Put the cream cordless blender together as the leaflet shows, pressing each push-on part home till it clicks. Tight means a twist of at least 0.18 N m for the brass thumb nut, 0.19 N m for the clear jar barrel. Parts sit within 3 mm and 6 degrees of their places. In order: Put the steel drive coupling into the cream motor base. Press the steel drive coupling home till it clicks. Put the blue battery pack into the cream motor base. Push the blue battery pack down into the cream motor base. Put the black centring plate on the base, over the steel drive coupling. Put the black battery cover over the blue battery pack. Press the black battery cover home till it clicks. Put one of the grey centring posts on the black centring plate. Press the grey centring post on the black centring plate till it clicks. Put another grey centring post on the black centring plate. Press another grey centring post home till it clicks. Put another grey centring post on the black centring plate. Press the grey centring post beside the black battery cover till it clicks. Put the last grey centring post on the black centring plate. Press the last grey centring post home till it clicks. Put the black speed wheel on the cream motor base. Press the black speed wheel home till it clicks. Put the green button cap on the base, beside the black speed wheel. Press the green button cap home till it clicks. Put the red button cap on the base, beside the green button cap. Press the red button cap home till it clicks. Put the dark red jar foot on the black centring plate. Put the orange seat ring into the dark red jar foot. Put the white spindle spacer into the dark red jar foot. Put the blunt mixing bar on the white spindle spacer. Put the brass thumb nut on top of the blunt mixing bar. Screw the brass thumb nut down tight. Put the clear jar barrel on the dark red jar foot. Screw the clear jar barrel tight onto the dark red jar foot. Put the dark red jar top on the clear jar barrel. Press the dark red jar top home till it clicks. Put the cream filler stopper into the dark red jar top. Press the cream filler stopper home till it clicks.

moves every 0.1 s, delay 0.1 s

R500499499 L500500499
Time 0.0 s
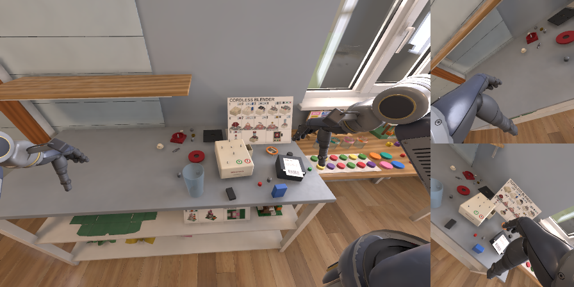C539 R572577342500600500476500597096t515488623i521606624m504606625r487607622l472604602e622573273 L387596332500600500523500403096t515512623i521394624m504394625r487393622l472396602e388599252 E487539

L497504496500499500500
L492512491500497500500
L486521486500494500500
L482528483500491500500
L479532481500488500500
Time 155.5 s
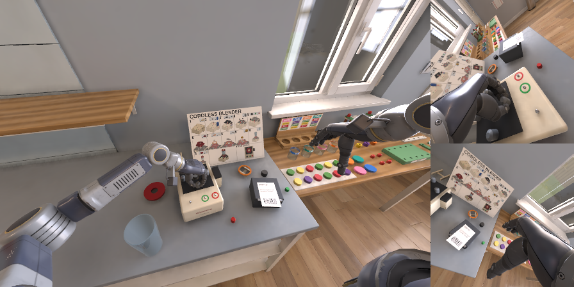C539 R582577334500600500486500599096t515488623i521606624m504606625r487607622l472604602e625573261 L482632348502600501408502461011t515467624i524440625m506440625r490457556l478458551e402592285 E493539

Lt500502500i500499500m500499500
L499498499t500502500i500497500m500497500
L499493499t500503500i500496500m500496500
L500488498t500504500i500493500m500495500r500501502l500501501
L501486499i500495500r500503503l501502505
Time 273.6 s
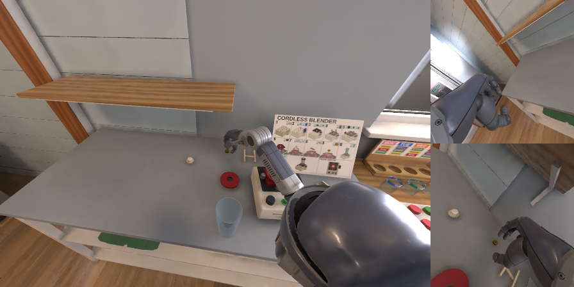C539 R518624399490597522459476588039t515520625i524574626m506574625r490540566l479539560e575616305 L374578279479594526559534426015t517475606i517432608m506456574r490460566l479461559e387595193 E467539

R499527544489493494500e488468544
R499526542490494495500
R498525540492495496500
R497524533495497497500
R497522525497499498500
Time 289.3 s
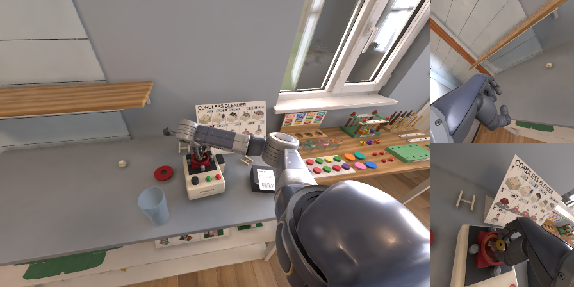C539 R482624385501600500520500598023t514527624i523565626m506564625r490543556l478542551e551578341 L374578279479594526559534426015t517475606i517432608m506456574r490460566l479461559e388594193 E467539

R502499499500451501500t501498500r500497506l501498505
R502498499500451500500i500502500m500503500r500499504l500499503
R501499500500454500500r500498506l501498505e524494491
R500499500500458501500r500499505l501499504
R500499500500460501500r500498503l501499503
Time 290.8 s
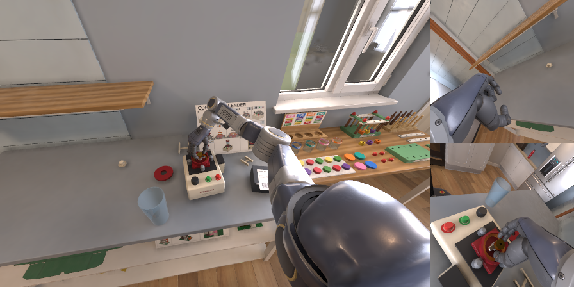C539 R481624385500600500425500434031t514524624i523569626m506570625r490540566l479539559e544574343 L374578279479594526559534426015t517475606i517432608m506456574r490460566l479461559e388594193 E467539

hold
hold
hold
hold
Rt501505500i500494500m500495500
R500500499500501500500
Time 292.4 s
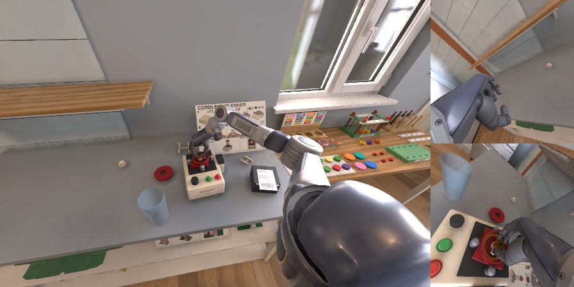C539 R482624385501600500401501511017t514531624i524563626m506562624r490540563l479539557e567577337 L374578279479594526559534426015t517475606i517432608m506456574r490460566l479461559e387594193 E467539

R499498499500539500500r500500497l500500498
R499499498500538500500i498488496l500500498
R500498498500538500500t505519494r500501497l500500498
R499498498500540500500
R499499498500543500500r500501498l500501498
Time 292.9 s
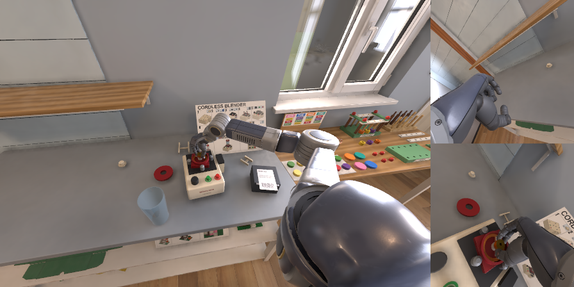C539 R482624385500600500435500576017t513530624i524562626m507561625r490540559l479539553e572571336 L374578279479594526559534426015t517475606i517432608m506456574r490460566l479461559e387594193 E467539

R499499499500546500500
R499499499500549499500
R499499499500548499500t506519494r499501499l500501499e454501513
R499499499500542499500
R499498499500531499500
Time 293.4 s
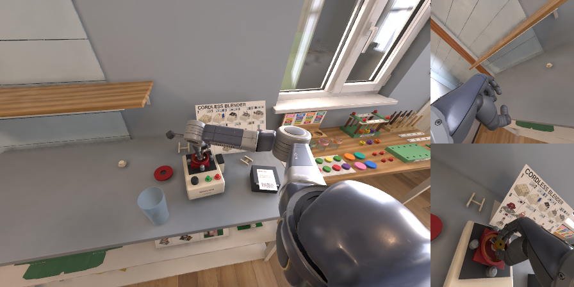C539 R482624385499600500516500599017t513530624i524562626m507561625r490541557l478540552e555572342 L374578279479594526559534426015t517475606i517432608m506456574r490460566l479461559e387594193 E467539

R499498499500515499500t507519494r500502499l500501500
hold
R499499499500501500500
hold
hold
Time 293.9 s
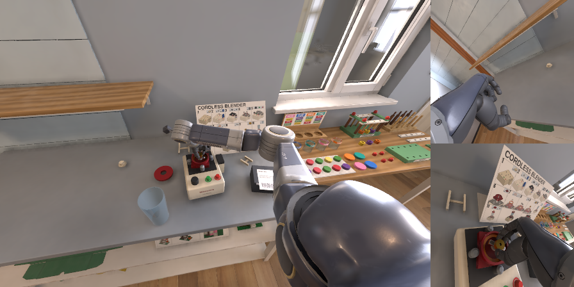C539 R482624385500600501543499590017t514530624i524562626m507561625r490543556l478542551e547573343 L374578279479594526559534426015t517475606i517432608m506456574r490460566l479461559e387595193 E467539

R500500499500500500500
hold
hold
hold
R499499500499499500500t505513497i498492498m499496499
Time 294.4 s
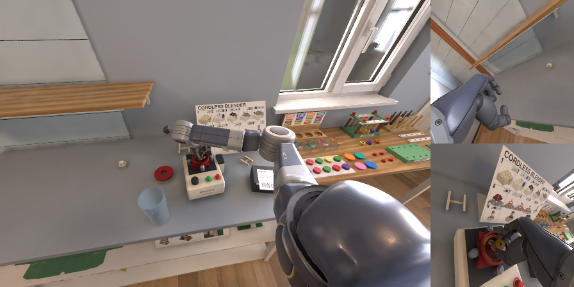C539 R482624385499600502543499590017t514530624i524562626m507561625r490543556l478542551e548573343 L374578279479594526559534426015t517475606i517432608m506456574r490460566l479461559e388595193 E467539

R499498500499497499500t501503500i500498500m500499500
R499498499499489499500t500499500i500501500m500501500
R499499499499478500500t500498500i500502500m501502500
R500499499499465500500t500497499i500503499m500503499e532497494
R501499499500455500500t500495499i500507499m500505499r500499501l500500501
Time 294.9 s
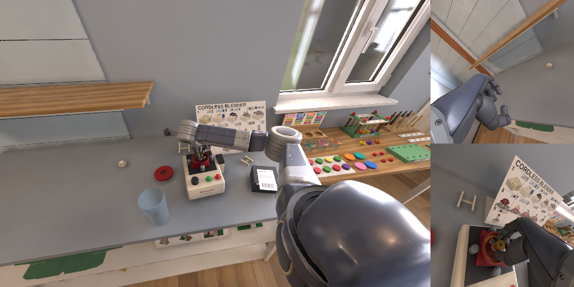C539 R481624385500600500519500598022t514527625i524564626m507564625r490543556l478542551e552573342 L374578279479594526559534426015t517475606i517432608m506456574r490460566l479461559e388595193 E467539

R501498499500452500500t501496500i500506500m500505500r500498504l501498503e540499487
R501499499500453500500t501498500i499503500r500496505l501497504e532497488
R501499500500457500500r500498506l500499504e525494490
R501499501500461501500l500499503
R501499501500463501500r500500502
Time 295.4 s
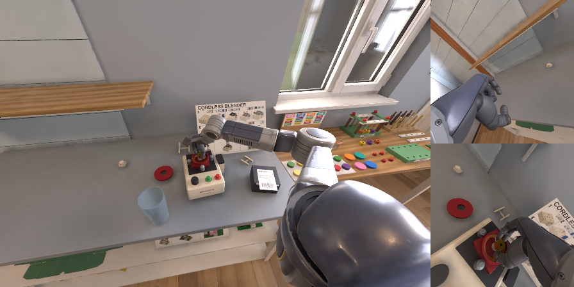C539 R481624385501600500437500578031t515524624i524569626m507569625r490540562l478540555e571570337 L374578279479594526559534426015t517475606i517432608m506456574r490460566l479461559e387595193 E467539

R501500500500463500500r500500502l501500502
R501499500500463500500r500500502l501500502
R500500499500461500500r500500502e485511505
R500500499500458500500r500500502l500500502
R500499499500456500500
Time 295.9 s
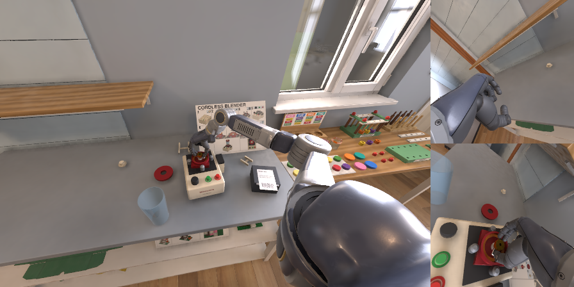C539 R481624385501600500401501517031t515524624i524569626m507569625r490540565l479539558e570576336 L374578279479594526559534426015t517475606i517432608m506456574r490460566l479461559e387595193 E467539

R500499499500453500500
R500500499501453500500e451487515
R500499499501458500500
R501499499500467500500
R501499498500483500500
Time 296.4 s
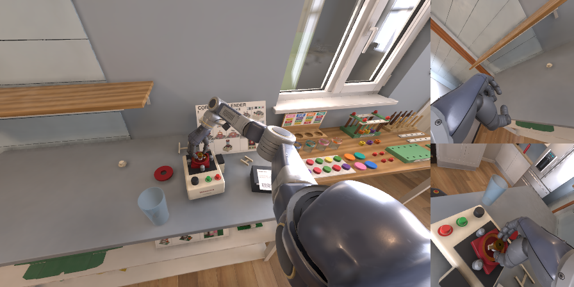C539 R481624385500600500421500438031t515524624i524569626m507569625r490540566l478539560e547573343 L374578279479594526559534426015t517475606i517432608m506456574r490460566l479461559e388595193 E467539

R502499499501495500500
hold
hold
hold
Ri500498500m500498500
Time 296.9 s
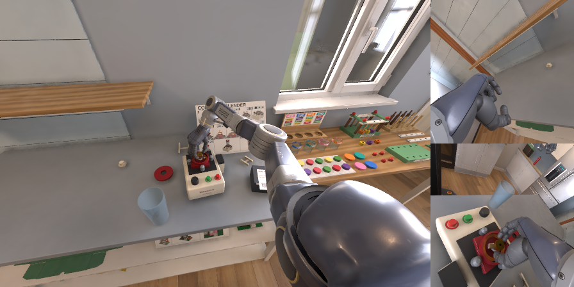C539 R481624385500600500428500431031t515524624i524569626m507569625r490540566l478539560e541572343 L374578279479594526559534426015t517475606i517432608m506456574r490460566l479461559e388595193 E467539

R501500499500501500500t500504501i500495500m500495500
R501500498500502500500i500495500
R501500498500504500500t500504500i500494500m500495500
R501500499500510500500t500506500i500494500m500495500
R501499499500518500500t500501500i500494500m500495500
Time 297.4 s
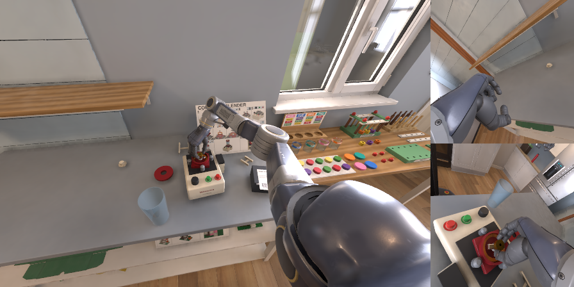C539 R481624385500600500424500435022t515527625i524564626m507564625r490540566l478539560e542572343 L374578279479594526559534426015t517475606i517432608m506456574r490460566l479461559e388595193 E467539

R502499499500532500500t501502499i500498499m500499499e540508493
R502500500500544500500t502509497i499495498m500497498r500500499l501500499
R502500500500548501500t503517495i498493497m499495497r500500497l501500497
R501499499500547501500t502519494i498490496m499491496e538501486
R501499499500544500500t502516496i498491497m499492497r500500497l501500497
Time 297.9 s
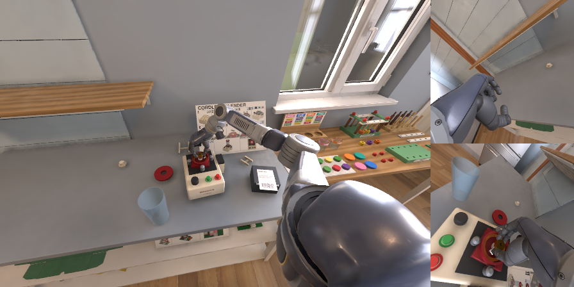C539 R482624385500600500400500501018t515530624i524562626m506562625r490540564l479539558e563577338 L374578279479594526559534426015t517475606i517432608m506456574r490460566l479461559e388595193 E467539

R500499499500541500500t502516495i498490497m500492497r500500497l501500498
R500499499500539501500l500500498
R501499499500538501500t502517495i498490497r500500497l500500498
R501499499500538500500l500500498
R501499499500539500500r500501497l500501498
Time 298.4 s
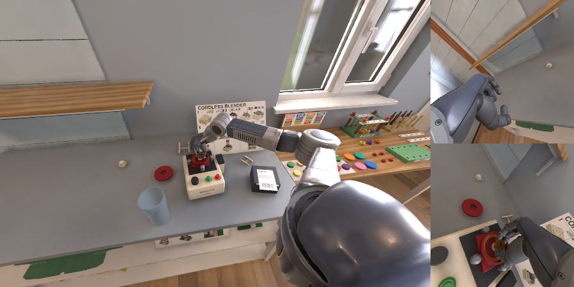C539 R482624385500600500428500570017t514530624i524562626m506562625r490540560l479539554e573571335 L374578279479594526559534426015t517475606i517432608m506456574r490460566l479461559e388595193 E467539

R500499499500542500500
R500499499500545500500
R501499499500548500500t503516495r500501498l500501498e461500514
R501499499500548500500
R500499499500543500500e457502510
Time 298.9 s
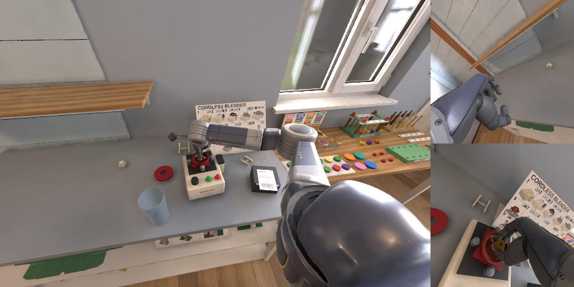C539 R482624385500600500504500600017t514530624i524562626m506562625r490541557l478541552e561569341 L374578279479594526559534426015t517475606i517432608m506456574r490460566l479461559e388595193 E467539

R500499499500534500500t502511497i498492498m500495498r499501499l500501499
R501499499500518500500t502512496i498491497m500494497r499502499
R501499499t502514496i498490497m500493497
Rt502511497i499492497m500494498
Rm500495498
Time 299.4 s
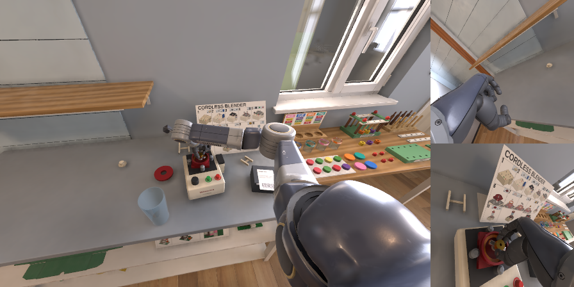C539 R482624385500600501543500590017t514530624i524562626m506562625r490543556l478542550e548570343 L374578279479594526559534426015t517475606i517432608m506456574r490460566l479461559e388595193 E467539

Rt501507499i499495499m500497499
Rt500502500i499499500m500499500
R500499499500496500500t500499500i499501500m500501500
R501499499500486500500t500498500i500502500m500502500
R501498499500475500500t500497500i500503500m500503500e522495497
R501498499500463500500t500496500i500506500m500504500r500499501l500500501
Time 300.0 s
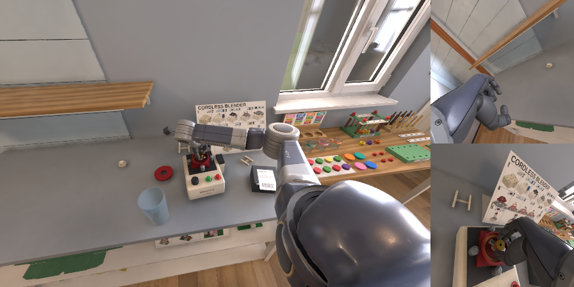C539 R482624385500600500529500596022t514528624i524564626m506565625r490543556l478542550e550570343 L374578279479594526559534426015t517475606i517432608m506456574r490460566l479461559e388595193 E467539

R501499499500454500500m500504500r500498504l500498504e541498489
R501500499500452500500i500503500r500499504l501498506
R501499500500453501500r500499507l501499503e533498487
R501499500500457501500t501500500l501498503e524493490
R501498500500461501500r500500503l501498503
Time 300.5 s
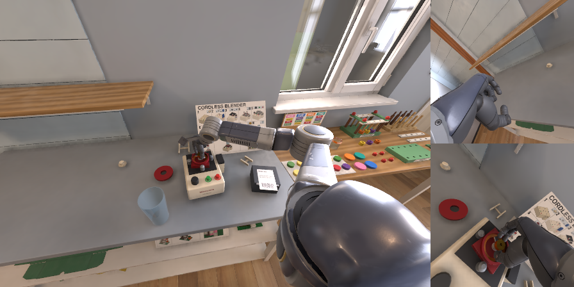C539 R481624385501600500447500585030t514524624i524570626m506569625r490541562l478540555e569568338 L374578279479594526559534426015t517475606i517432608m506456574r490460566l479461559e387595193 E467539

R501499500500463501500r500500502l501499504
R501499500500464501500r500500502l500500502
R501499500500463500500
R501500499500461500500l500500501
R500500499501458500500e475511509
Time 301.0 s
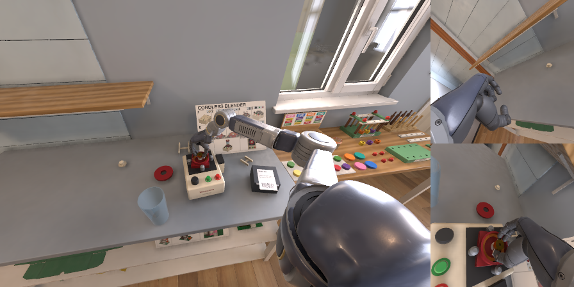C539 R482624385500600500404500529030t515524624i524570626m506569625r490541565l478539559e572573336 L374578279479594526559534426015t517475606i517432608m506456574r490460566l479461559e387594193 E467539

R500500499501455500500
R500500499500452500500
R500499499500453500500e447489515
R500499499501459500500
R501499499501470500500
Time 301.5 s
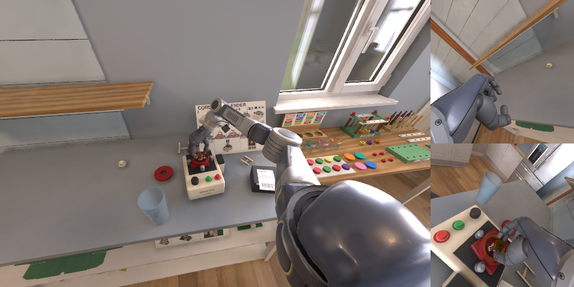C539 R481624385500600500415500447030t515524624i524570626m506569625r490541566l478539560e552574342 L374578279479594526559534426015t517475606i517432608m506456574r490460566l479461559e388595193 E467539

R501499498500486500500
hold
hold
hold
hold
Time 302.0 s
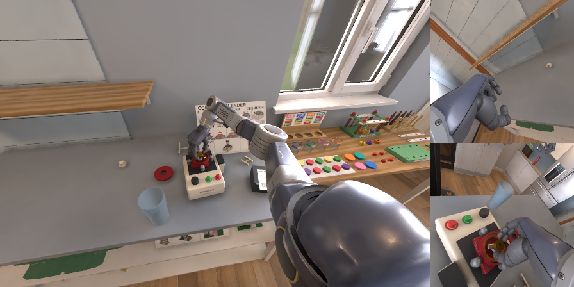C539 R481624385499600500427499431030t515524624i524570626m506569625r490541566l478539560e541572343 L374578279479594526559534426015t517475606i517432608m506456574r490460566l479461559e388595193 E467539

Rt500503500i500495500m500496500
R501501499t500505500i500493500m500495500
R501501499500501500500i500493500m500495500
R501500499500504500500t500504500i500493499m500494500
R501499499500510500500t500499500i500497499m500495500
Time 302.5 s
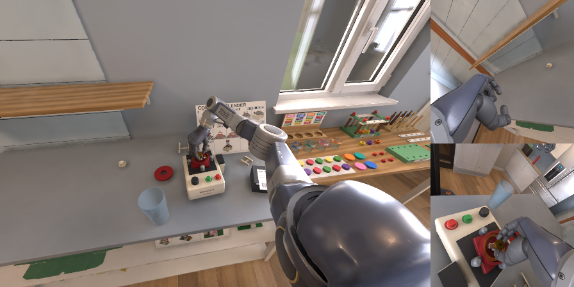C539 R482624385500600500426500432021t515527625i524563626m506564626r490541566l478539560e541572343 L374578279479594526559534426015t517475606i517432608m506456574r490460566l479461559e388595193 E467539

R501499499500519500500m500497500e526504497
R502499499501533500500t501508498i499495499m500497498l500501499
R502500500501544500500t502516496i498492498m500495497r500500497l501500498
R502499500500548500500t502520494i498489496m500491495l501501497e546505485
R502499500500547501500t502518495i498489496r500500497
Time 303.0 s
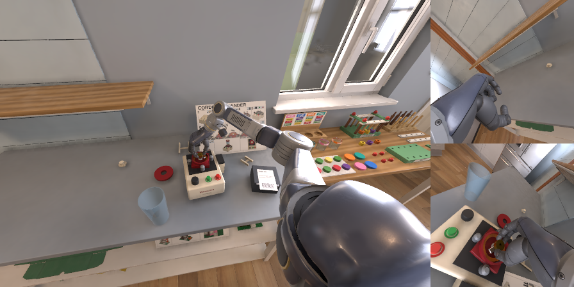C539 R482624385501600500401501483018t515529624i524562626m506562625r490541564l479539558e559576340 L374578279479594526559534426015t517475606i517432608m506456574r490460566l479461559e388595193 E467539

R501499499500542501500r500500497l501501497e528490490
R501499499500538501500
R501499499500537500500r500500497l500500498
R501499499500537500500t503514496i498491497m499493497r500501497l500500498e502495500
R501499499500537500500t503516495i497490497m499492497l500500498e495505502
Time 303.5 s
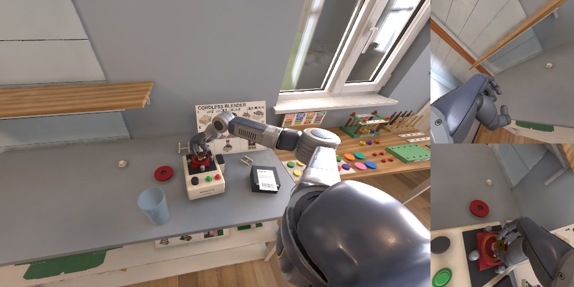C539 R482624385501600500418500557017t514530624i525561625m507562625r490541560l479540554e573570336 L374578279479594526559534426015t517475606i517432608m506456574r490460566l479461559e388595193 E467539

R501499499500539500500t503517495i497489497r500501497l500501498
R501499499500543500500l500501498
R501499499500546500500i498488496r500501498
R500499499500548500500e462500514
R500499499500549500500
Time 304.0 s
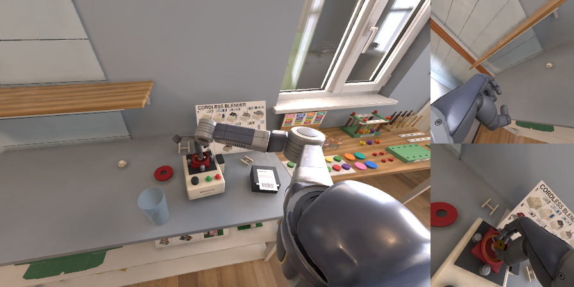C539 R482624385500600500484500599017t514530624i524561626m506562625r490542556l478541551e566571339 L374578279479594526559534426015t517475606i517432608m506456574r490460566l479461559e388594193 E467539

R500499499500544500500e456499511
R500499499500535500500
R501499498500519499500
hold
hold
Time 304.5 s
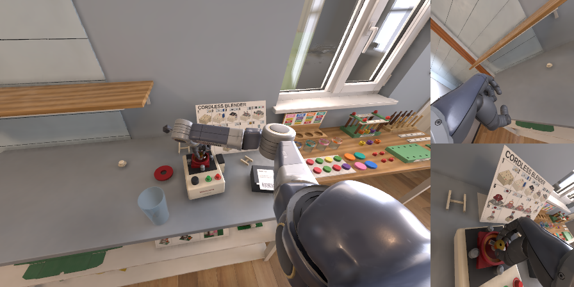C539 R482624385500600501543499590017t514530624i525561626m506562625r490542556l478541551e548571343 L374578279479594526559534426015t517475606i517432608m506456574r490460566l479461559e388594193 E467539

Rt503516495i497489496l500501499
R500499499t502508498i499495498m500496498
R500499499500497501500t499500500i501500500m500501500l500500501
R500498499500488501500t500498500i500501500m500502500l500499501
R501498499500478500500t500497500i500503500m500503500
